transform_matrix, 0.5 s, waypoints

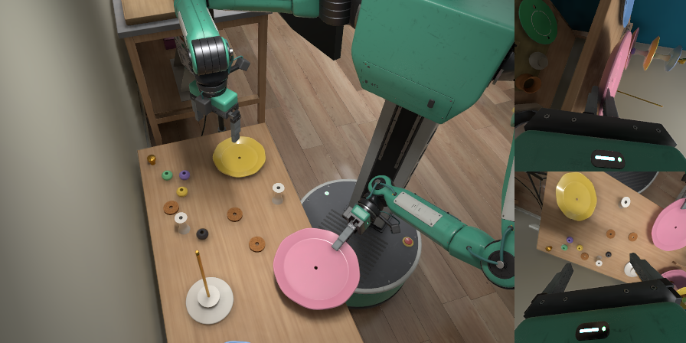R 476 -328 350, 0 0 -100, 0 100 0, 110. L 419 43 55, 92 -12 -38, 38 -5 92, 10. Base. Camera 956 170 1051, -48 -37 -79, -62 79 1
right matrix: -1.000 0.000 -0.002 0.476 0.000 1.000 0.002 -0.328 0.002 0.002 -1.000 0.350; gripper: 0.110
left matrix: 0.126 0.381 0.916 0.419 0.992 -0.047 -0.117 0.043 -0.001 0.923 -0.384 0.055; gripper: 0.010
base: 0.000 0.000 0.000

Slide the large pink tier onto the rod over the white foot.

left matrix: 0.285 0.357 0.889 0.458 0.958 -0.101 -0.267 -0.050 -0.005 0.928 -0.371 0.207; gripper: 0.000
